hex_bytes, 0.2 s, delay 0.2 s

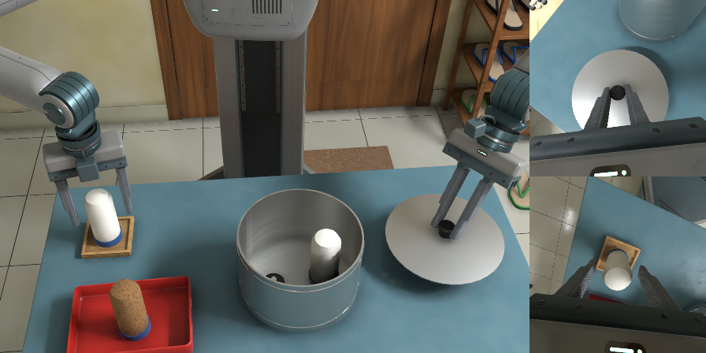R -313 885 796, 0 100 0, 96 0 29, 85. L 313 892 758, -36 87 -35, -70 0 72, 29. Base. Camera 965, -1 71 71, 100 2 0

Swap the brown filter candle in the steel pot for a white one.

800800800800800800A85800800800800800800FFA800800800
